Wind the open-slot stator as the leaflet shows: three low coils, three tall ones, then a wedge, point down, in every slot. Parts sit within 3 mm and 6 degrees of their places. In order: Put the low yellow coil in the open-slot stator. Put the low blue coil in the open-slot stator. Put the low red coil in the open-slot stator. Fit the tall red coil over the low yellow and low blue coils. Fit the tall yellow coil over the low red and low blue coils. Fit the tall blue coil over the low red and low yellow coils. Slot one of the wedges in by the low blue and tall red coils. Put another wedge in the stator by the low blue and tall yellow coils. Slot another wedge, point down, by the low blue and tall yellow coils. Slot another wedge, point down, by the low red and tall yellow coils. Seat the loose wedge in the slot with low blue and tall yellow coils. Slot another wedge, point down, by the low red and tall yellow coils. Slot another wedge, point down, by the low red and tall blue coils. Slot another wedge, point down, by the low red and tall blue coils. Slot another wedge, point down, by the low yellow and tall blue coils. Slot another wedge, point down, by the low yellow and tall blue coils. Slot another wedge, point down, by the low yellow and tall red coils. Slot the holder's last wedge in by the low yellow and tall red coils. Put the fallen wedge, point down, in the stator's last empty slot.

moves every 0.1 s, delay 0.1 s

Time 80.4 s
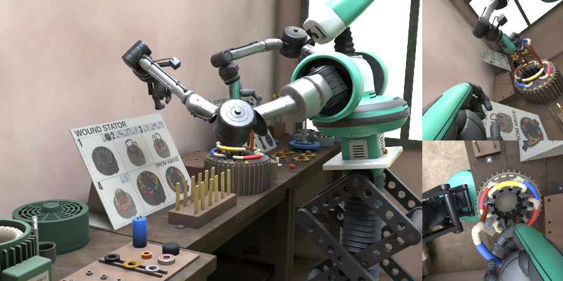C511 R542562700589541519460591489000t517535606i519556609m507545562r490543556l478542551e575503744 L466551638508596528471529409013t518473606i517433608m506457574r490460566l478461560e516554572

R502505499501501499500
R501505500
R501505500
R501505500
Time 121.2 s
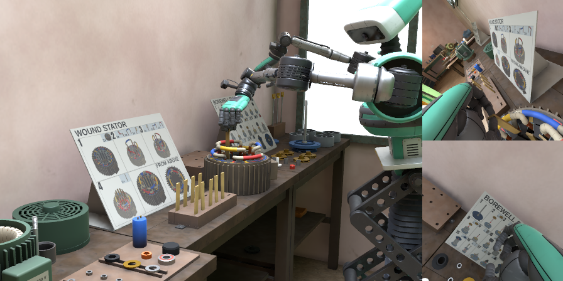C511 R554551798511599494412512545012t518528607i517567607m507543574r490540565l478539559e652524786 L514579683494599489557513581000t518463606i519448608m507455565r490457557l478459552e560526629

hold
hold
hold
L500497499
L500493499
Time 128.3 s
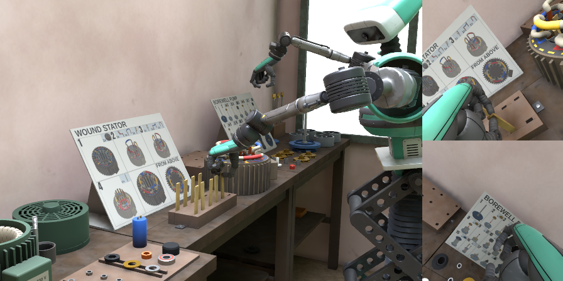C511 R554551798511599494412512545012t518528607i517567607m507543574r490540565l478539559e652524786 L509604631490599505589512455000t518464606i519444608m506457574r490460566l479461559e580530551

Lt500497500
Lt500501499i500501499
Lt500499498i501503498m500500499r500500499l500500499
Lt501498497i501503497m500500497r500500497l500500497
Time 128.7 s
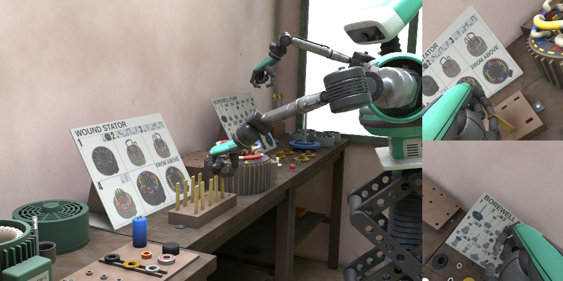C511 R554551798511599494412512545012t518528607i517567607m507543574r490540565l478539559e652524786 L509604631490599505589512455000t518463607i519447609m506457574r490460566l479461559e580530551

Lt501496498i501504498
Lt500496499m500500497r500500497l501500497
Li500503499m500500497r500500497
Lm500500497r500500497l500499498
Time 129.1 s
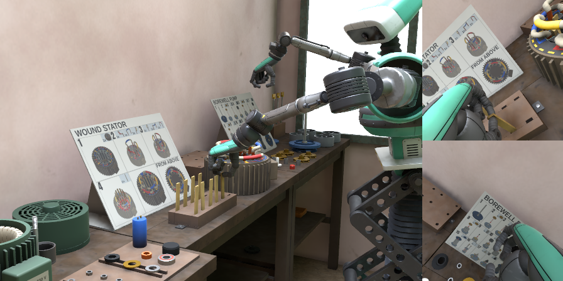C511 R554551798511599494412512545012t518528607i517567607m507543574r490540565l478539559e652524786 L509605631490599505589511455000t518463606i520448607m506457571r490460563l479461556e580530551

Lm500500497r500500497l500499498
L500496500
L500488500m500500497r500499498l500499498
L500472500
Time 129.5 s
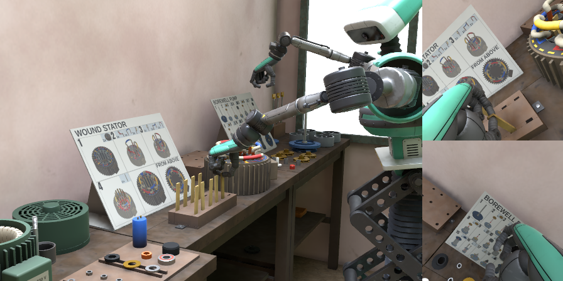C511 R554551798511599494412512545012t518528607i517567607m507543574r490540565l478539559e652524786 L509604631490599505589511455000t517463606i519448608m506457567r490460559l479460553e580530550

L500456500
L500444501i501504498m500499499r499498499e508482495
L501439502500502500500e506480497
L502439511500508500500
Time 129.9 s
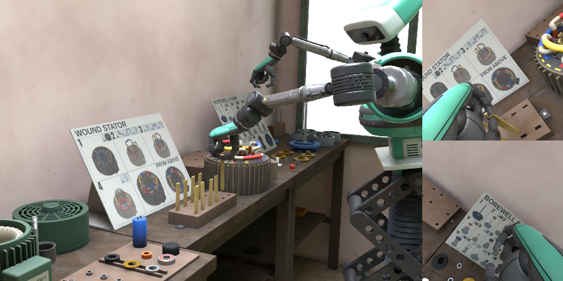C511 R554551798511599494412512545012t518528607i517567607m507543574r490540565l478539559e652524786 L509588631490599506589512455000t517463606i519448608m506456565r490459558l479459552e583526548

L505445521500514499500
L508458537500524499500
L511474550499533499500
L512488559500539500500
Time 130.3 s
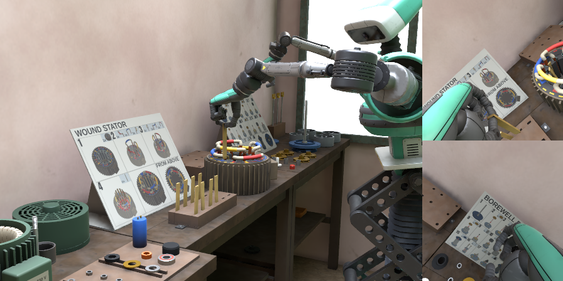C511 R554551798511599494412512545012t518528607i517567607m507543574r490540565l478539559e652524786 L511566640491599507578512439000t517463606i519448608m506456564r490458557l478459552e582519551

L513496563500541500500e468498537
L513501564501542500500e466505545
L513501562501541499500e467511550
L512503554501536499500e472516549
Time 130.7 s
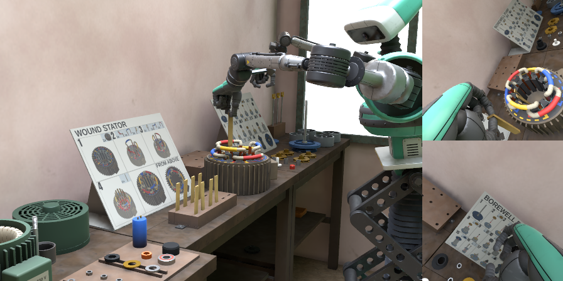C511 R554551798511599494412512545012t518528607i517567607m507543574r490540565l478539559e652524786 L516563665496599510533511406000t517463606i519448608m506456564r490458557l478459552e569518566

L510506544501529500500e478514546
L506516528501518500500
L503525514501509500500
L502528504500503500500
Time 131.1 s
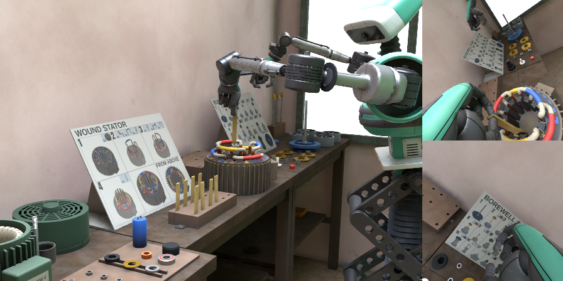C511 R554551798511599494412512545012t518528607i517567607m507543574r490540565l478539559e652524786 L520565683501599511492511401000t517463606i519448608m506456564r490458557l478459552e559523584

L501522500
L500513499
hold
hold
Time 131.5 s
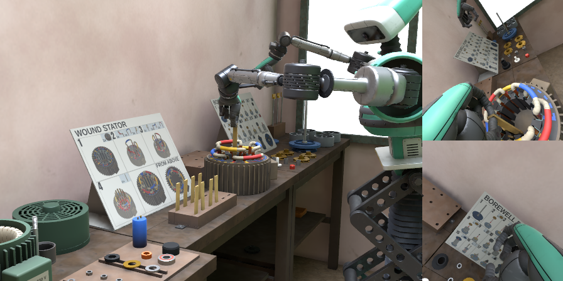C511 R554551798511599494412512545012t518528607i517567607m507543574r490540565l478539559e652524786 L520575684502599511489511401000t517463606i519448608m506456564r490458557l478459552e558528585

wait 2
L500500500t501496498
L500501499501500500500
L501502497
L501503496502499500500
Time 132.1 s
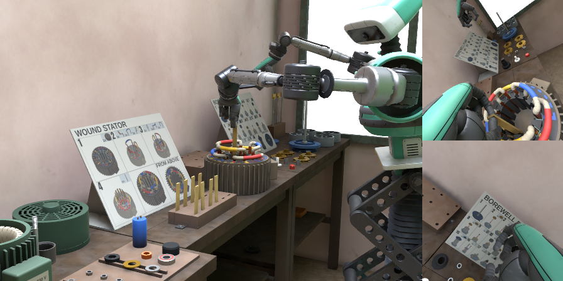C511 R554551798511599494412512545012t518528607i517567607m507543574r490540565l478539559e652524786 L520575684501599512489512401000t517463606i519448608m506456564r490458557l478459552e559529585

L501504495
L500505496501499500500
L500505498
L500506500
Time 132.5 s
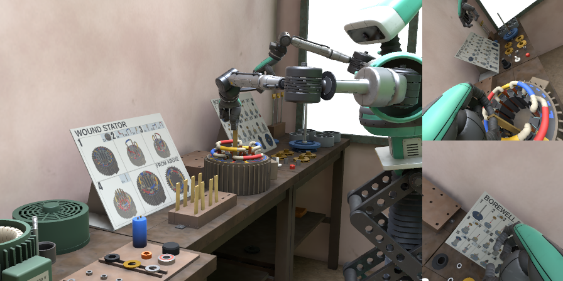C511 R554551798511599494412512545012t518528607i517567607m507543574r490540565l478539559e652524786 L520577682501599514490514401000t518463606i519448608m506456564r490458557l478459552e559530582

L500507500
L500507500
L500507500
L501505500e500499500
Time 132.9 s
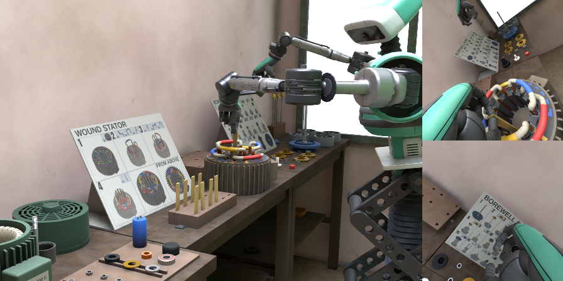C511 R554551798511599494412512545012t518528607i517567607m507543574r490540565l478539559e652524786 L520579682501599514491514401000t518463606i519448608m506456564r490458557l478459552e559531582

hold
L500500500
hold
hold
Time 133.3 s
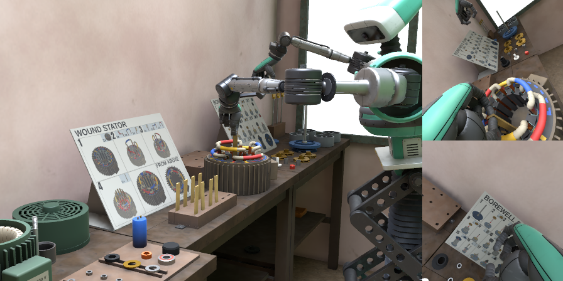C511 R554551798511599494412512545012t518528607i517567607m507543574r490540565l478539559e652524786 L520581682501599514490514401000t518463606i519448608m506456564r490458557l478459552e559531582

L501504500
L501509500
L500517499t502496499
L499520499
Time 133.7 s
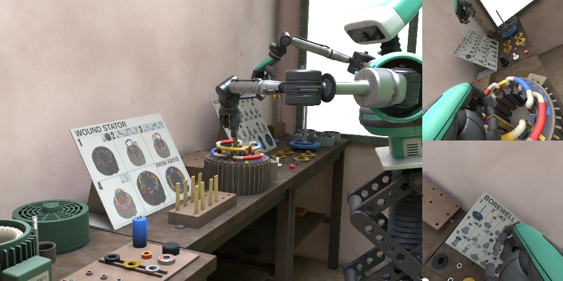C511 R554551798511599494412512545012t518528607i517567607m507543574r490540565l478539559e652524786 L521583682501599514490514401000t518463606i519448608m506456564r490458557l478459552e559532582

L500516500
L500507500t501497499i500503499
L501502500t500499499i500501499
L501501500t500501500i500499500
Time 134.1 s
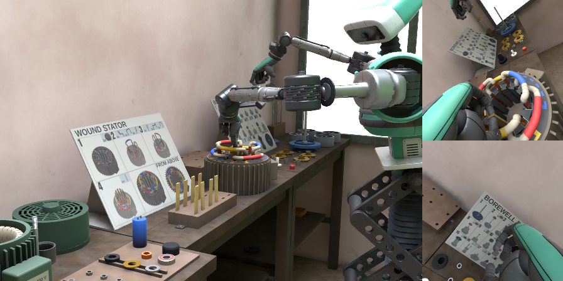C511 R554551798511599494412512545012t518528607i517567607m507543574r490540565l478539559e652524786 L520589682501599514490514401000t518463606i519448608m506456564r490458557l478459552e559535582

L500501500t500502500
Lt500502500i500498500
Lt500503500i500497500
Lt500505500i499493499m500500502r500501501l500500501
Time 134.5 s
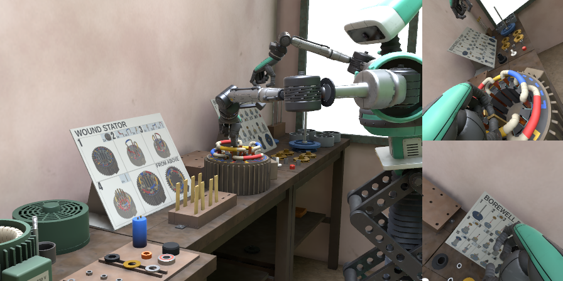C511 R554551798511599494412512545012t518528607i517567607m507543574r490540565l478539559e652524786 L520590682501599514491514401000t518465607i519446608m506456564r490458557l478459552e559535582

Lt500505501i499492500m500501505r500500502
Lt500502500i499494500m500500506r501503504l500502505
L500498500m500500506r500501506
L500493500m500500505l500500503
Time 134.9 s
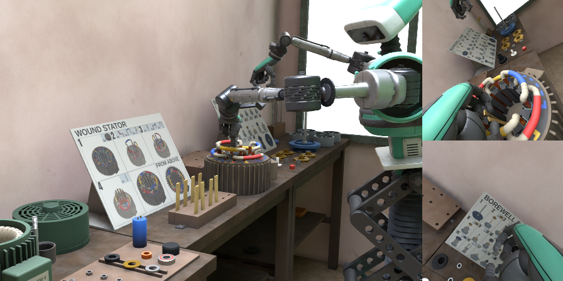C511 R554551798511599494412512545012t518528607i517567607m507543574r490540565l478539559e652524786 L520589682501599514491514401007t518470607i518438608m506456569r490459560l478460554e559535582

L500485500m500500502r500499503l501500502
L501473500m500500502r500500502e500486499
L501465500500500499500l500500502e501482499
L500471500l500500502
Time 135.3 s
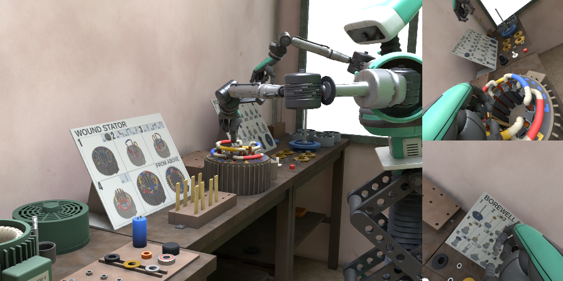C511 R554551798511599494412512545012t518528607i517567607m507543574r490540565l478539559e652524786 L520584682501599514491514401007t518469606i518437608m506456573r490459565l479461558e559533582

L500484499r500500501l500500501
L500495500500500500500
hold
L500500500
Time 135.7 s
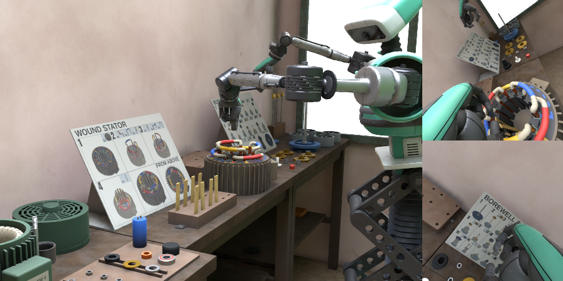C511 R554551798511599494412512545012t518528607i517567607m507543574r490540565l478539559e652524786 L520576682502599514491514401007t518469606i518437608m506456574r490460566l478461560e559529582

hold
hold
Lt500503504i499496506
Lt500514514i497483515
Lt501526518i497468516
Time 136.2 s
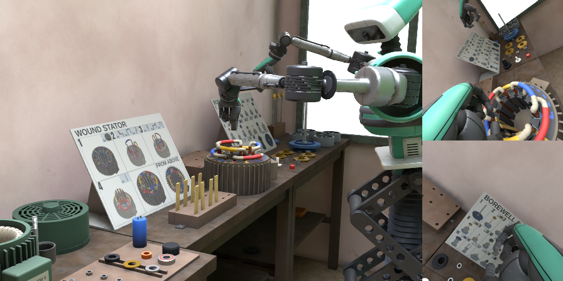C511 R554551798511599494412512545012t518528607i517567607m507543574r490540565l478539559e652524786 L520576682502599514491514401011t518471609i517434613m506456574r490460566l478461560e559529582

Lt500535511i499465507
Lt498528503
Lt497516498i501490498
hold
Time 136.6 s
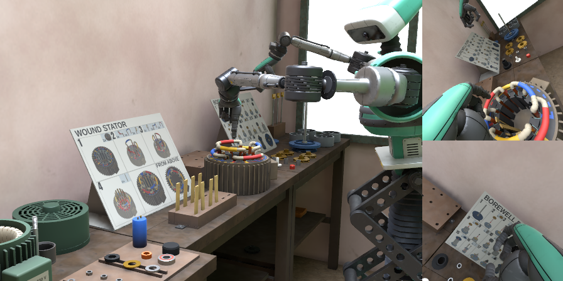C511 R554551798511599494412512545012t518528607i517567607m507543574r490540565l478539559e652524786 L520576682502599514491514401068t517509624i515396624m506456574r490460566l478461560e559529582

Li500499500
Lt499501500
Lt499491501i499512502
Lt500485502
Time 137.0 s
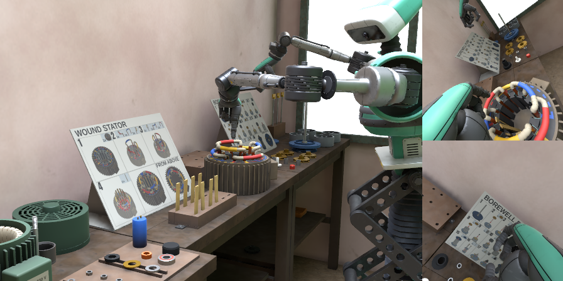C511 R554551798511599494412512545012t518528607i517567607m507543574r490540565l478539559e652524786 L520576682502599514491514401071t515512623i515395624m506456574r490460566l478461560e559529582

Lt500485501i500510501
Lt500488500i500509500
Lt499489500i500511500
Lt500487500i500511500
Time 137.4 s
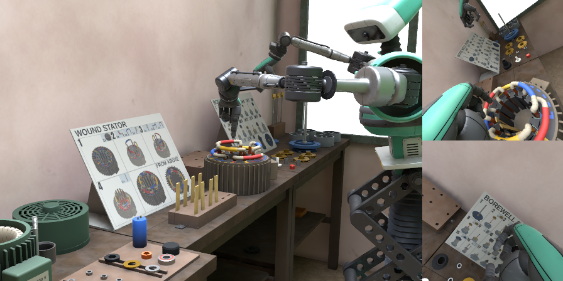C511 R554551798511599494412512545012t518528607i517567607m507543574r490540565l478539559e652524786 L520576682502599514491514401045t515493625i515411626m506456574r490460566l478461560e559529582

Lt500489500i500511500
Lt500491500i500511500
Lt500492500i500512500
Lt500491500i500513500
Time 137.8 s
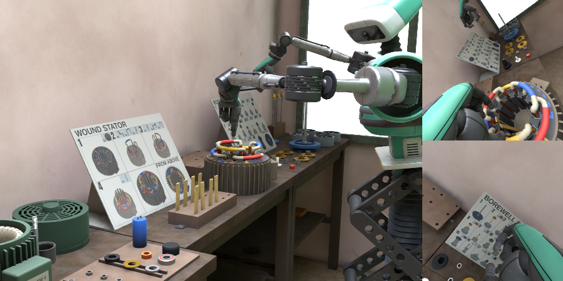C511 R554551798511599494412512545012t518528607i517567607m507543574r490540565l478539559e652524786 L520576682502599514491514401024t515480625i515425626m506456574r490460566l478461560e559529582

Lt500490500i500511500
Lt500496500
Lt500495500
Lt501497499i501505499m500500499
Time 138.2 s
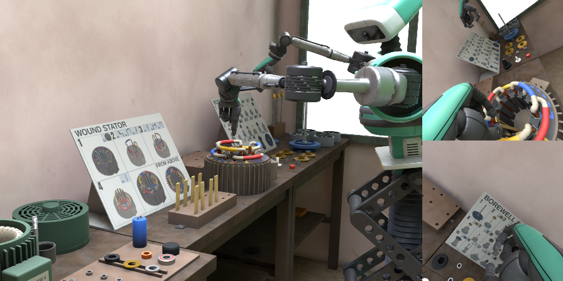C511 R554551798511599494412512545012t518528607i517567607m507543574r490540565l478539559e652524786 L520576682502599514491514401009t515471625i515438626m506456574r490460566l478461560e559529582

Lt501492498i501508498m500500497r500500497l501500498
Lt500499500i500499500m499500500r500501500l501500500
Li499497501m500500501r500500501
Ll500500501
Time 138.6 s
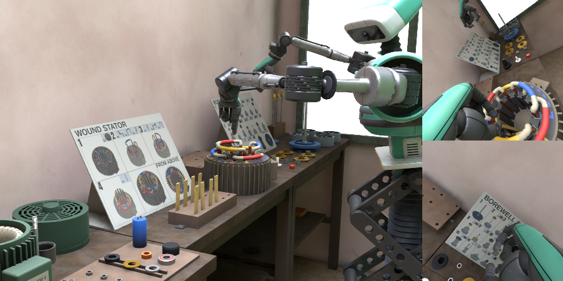C511 R554551798511599494412512545012t518528607i517567607m507543574r490540565l478539559e652524786 L520576682502599514491514401003t515466624i516441625m506456573r490460565l479461559e559529582

hold
hold
L500500500500498500500
L500500501501494501500
L499501504501486502500
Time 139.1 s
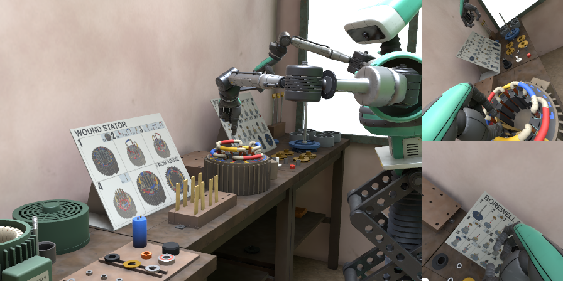C511 R554551798511599494412512545012t518528607i517567607m507543574r490540565l478539559e652524786 L520576682502599514493514401005t515468625i515439626m506456574r490460566l479461560e559529582

L499503506501478502500
L499503507502475502500e505472495
L500502508502474503500
L500502508501474503500
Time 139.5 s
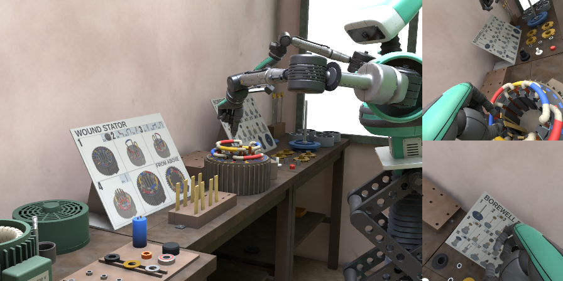C511 R554551798511599494412512545012t518528607i517567607m507543574r490540565l478539559e652524786 L519577685495599515522516404005t515468625i515439626m506456574r490460566l479461560e561523579

L500503508501475503500e504470511
L500503507501476503500e499490511
Re501500500 L499503507501475503500e495509509
L498504509500471503500e491518514
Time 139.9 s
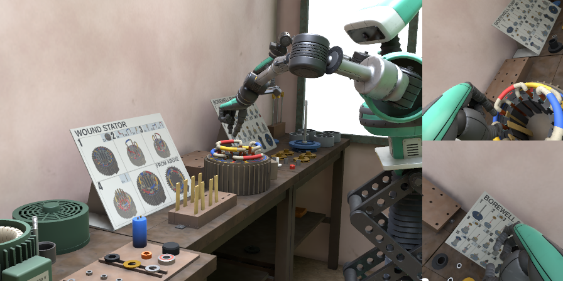C511 R554551798511599494412512545012t518528607i517567607m507543574r490540565l478539559e652524786 L519579688486598512553518417005t515468625i515439626m506456574r490460566l479461560e562512583

L497504511500465504500e489514530
Re501498500 L497504514499460505500e489506545
L497504515498457506500e492503559
L498504515497457505500e497503567
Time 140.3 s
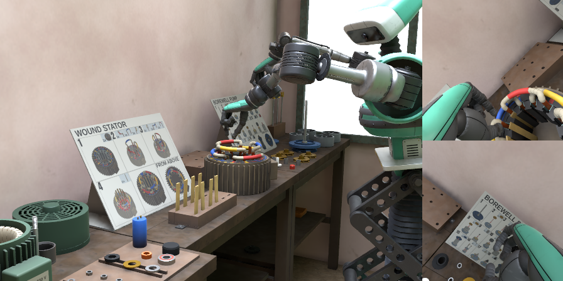C511 R554551798511599494412512545012t518528607i517567607m507543574r490540565l478539559e652524786 L517581692477597502585521452005t515468625i515439626m506456574r490460566l479461560e558517593

L498507514497458504500e502509570
L497505513496461503500e508511568
L499506511496466502500e511515559
L500504508497474501500e510519542
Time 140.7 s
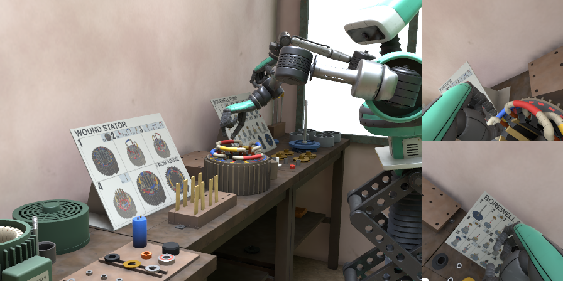C511 R554551798511599494412512545012t518528607i517567607m507543574r490540565l478539559e652523786 L515583697476596484597525504005t515468625i515439626m506456574r490460566l479461560e558520620

L500505503498485500500e505519524
L498509499498493500500e502517509
L497516496499498500500e499519501
L496517495e498519496
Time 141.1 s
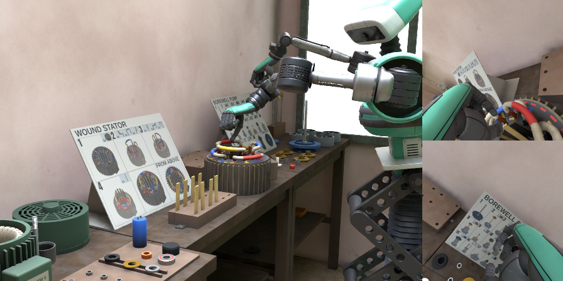C511 R554551798511599494412512545012t518528607i517567607m507543574r490540565l478539559e652523786 L515586698479595477594526522005t515468625i515439626m506456574r490460566l479461560e561527632

L497514496e498516496
L499508498e499511497
L500503499
hold
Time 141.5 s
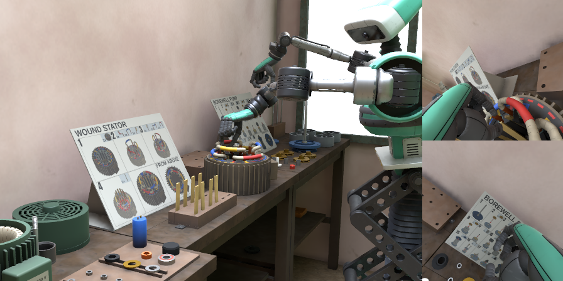C511 R554551798511599494412512545012t518528607i517567607m507543574r490540565l478539559e652523786 L514591697479595477594526522005t515468625i515439626m506456574r490460566l479461560e560533630

hold
hold
L500501500
L499503499
L499505498e499508498
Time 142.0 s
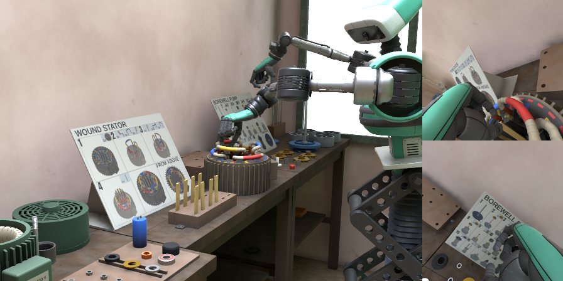C511 R554551798511599494412512545012t518528607i517567607m507543574r490540565l478539559e652523786 L514591696479595477594526522005t515468625i515439626m506456574r490460566l479461560e560534630

L499505498e499511497
L499505498e499511497
L499505498e500509497
L499506498e500508498
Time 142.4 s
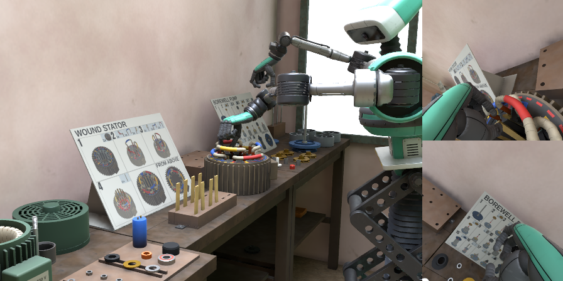C511 R554551798511599494412512545012t518528607i517567607m507543574r490540565l478539559e652523786 L513593696479595477594526522005t515468625i515439626m506456574r490460566l479461560e560537629

L499505498
L499505498
L499505498
L499506498
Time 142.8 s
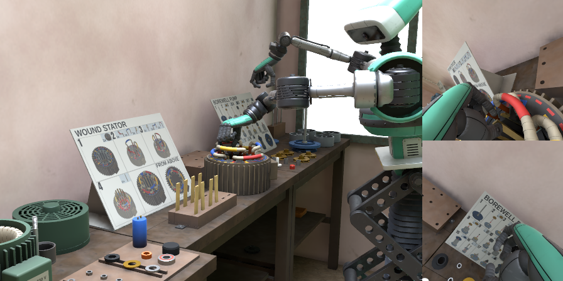C511 R554551798511599494412512545012t518528607i517567607m507543574r490540565l478539559e652523786 L513596695479595477594526522005t515468625i515439626m506456574r490460566l479461560e560540629

L499505498
L499505499501500501500
L499505499
L499505498
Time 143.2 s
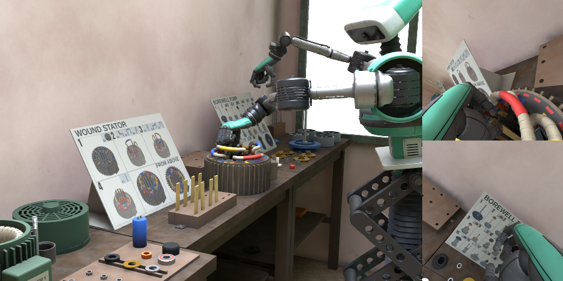C511 R554551798511599494412512545012t518528607i517567607m507543574r490540565l478539559e652523786 L512598695479595478594526522005t515468625i515439626m506456574r490460566l479461560e560541628

L499503498
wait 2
L501500500
L503500499
L504500499
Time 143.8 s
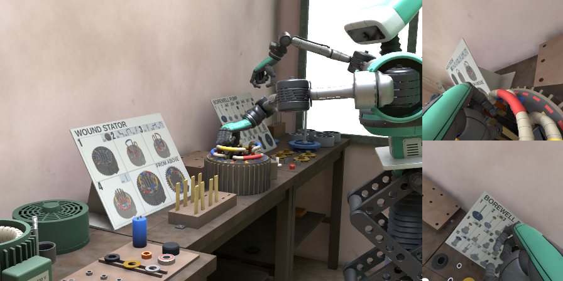C511 R554551798511599494412512545012t518528607i517567607m507543574r490540565l478539559e652523786 L512599694478595478594527522005t515468625i515439626m506456574r490460566l479461560e560542628

L504500499
L504500500
L504500500
L504500500
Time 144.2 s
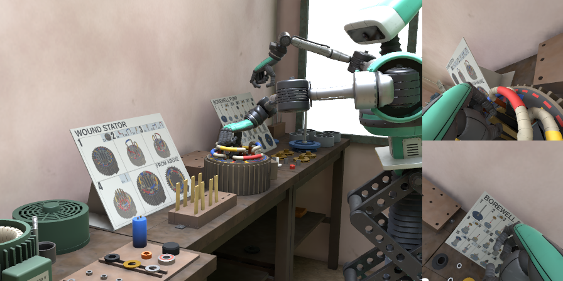C511 R554551798511599494412512545012t518528607i517567607m507543574r490540565l478539559e652523786 L514599694478595478594527522005t515468625i515439626m506456574r490460566l479461560e560542627

L504500500
L503500500i500500499
hold
hold
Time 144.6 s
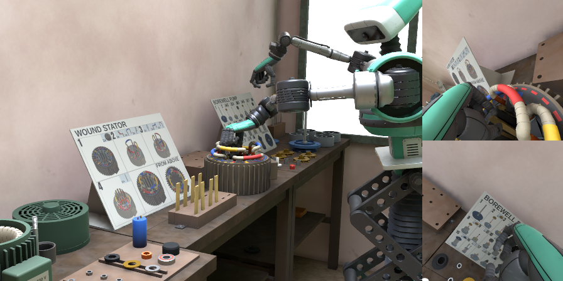C511 R554551798511599494412512545012t518528607i517567607m507543574r490540565l478539559e652523786 L515599694478595478594527523005t515468625i515439626m506456574r490460566l479461560e560542627

hold
hold
L501500498
L501500496
L501500495
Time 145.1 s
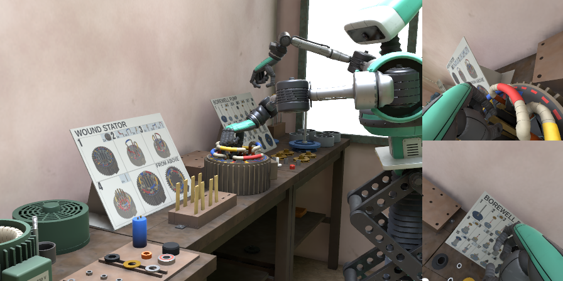C511 R554551798511599494412512545012t518528607i517567607m507543574r490540565l478539559e652523786 L516599694478595478594527522005t515468625i516439625m506456574r490460566l479461560e560542627

Li500499501
L500500498
hold
hold
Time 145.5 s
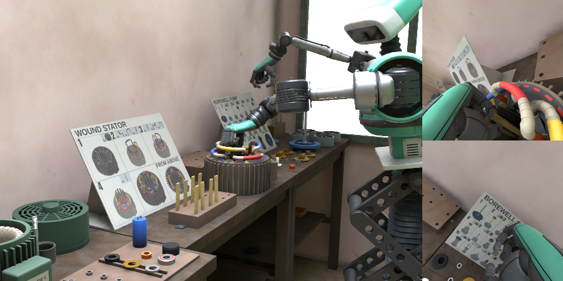C511 R554551798511599494412512545012t518528607i517567607m507543574r490540565l478539559e652523786 L516600692478595478594527522006t515468625i516438626m506456574r490460566l479461560e559542626

hold
L500499500t500494500i501507500
L499499500
Lt500494500i501508500
Lt500495500i501507499
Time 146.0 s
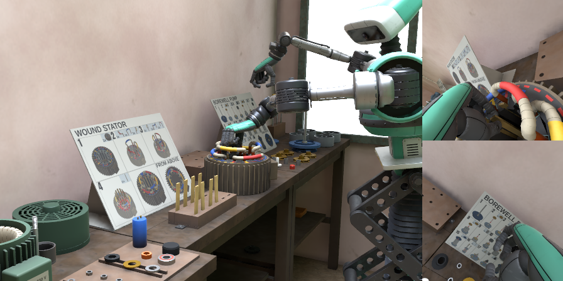C511 R554551798511599494412512545012t518528607i517567607m507543574r490540565l478539559e652523786 L515599692478595478594526523000t515463625i516444626m506456574r490460566l479461560e559542625

L500500500t500495500
Lt500496498i500506498
Lt501493497i501508497m500500497r500500497l500500498
Lt501495498i501506498
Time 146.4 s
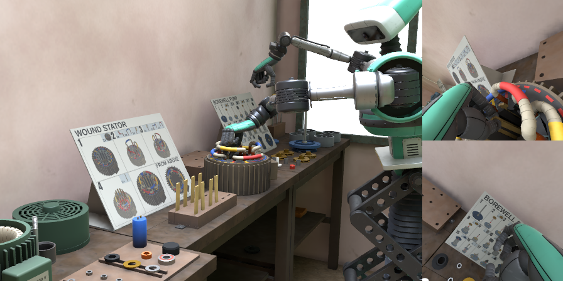C511 R554551798511599494412512545012t518528607i517567607m507543574r490540565l478539559e652523786 L515599692478595478594526522000t515462625i516447626m506456574r490460566l479461560e559542625

Lm500500497r500500497l500500497
Lt501494498m500500497r500500497
Lr500499498l500499498
hold
hold
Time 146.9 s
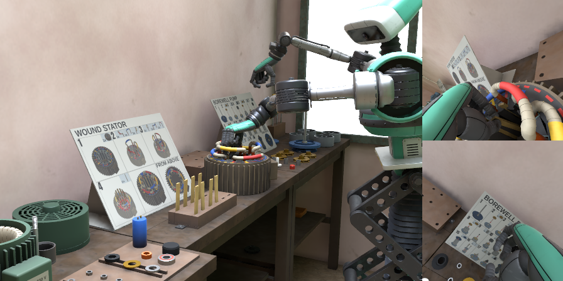C511 R554551798511599494412512545012t518528607i517567607m507543574r490540565l478539559e652523786 L515600692478595478594526522000t515462624i517447626m506456569r490459561l478460556e559542625

L500497500
L500493500
L500488499
L500485499
L500483500500497498500
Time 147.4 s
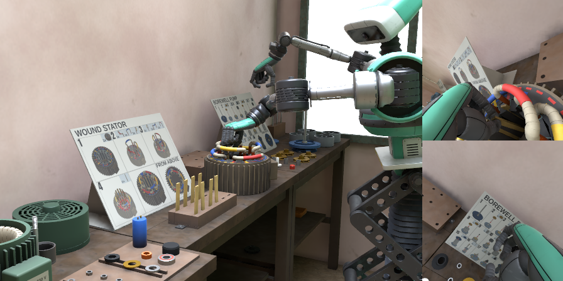C511 R554551798511599494412512545012t518528607i517567607m507543574r490540565l478539559e652523786 L515597692478595478594527522000t515462624i517447626m506456569r490459561l478460555e559541625

L499483500501494496500
L499483500501492494500
L498483499501490492500e502491509
L498481500501491493500e503489508
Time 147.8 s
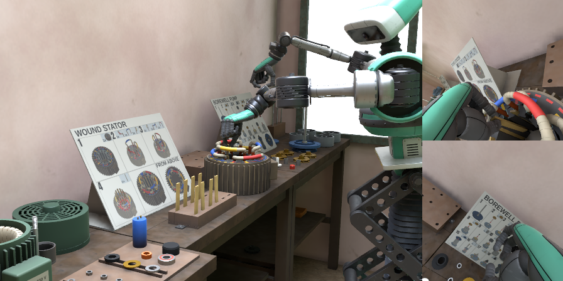C511 R554551798511599494412512545012t518528607i517567607m507543574r490540565l478539559e652523786 L515590692485596477593522529000t515462624i517447626m506456569r490459561l478460555e559539626

L497480499501494496500
L497476499501497498500
L497474498
L496472498
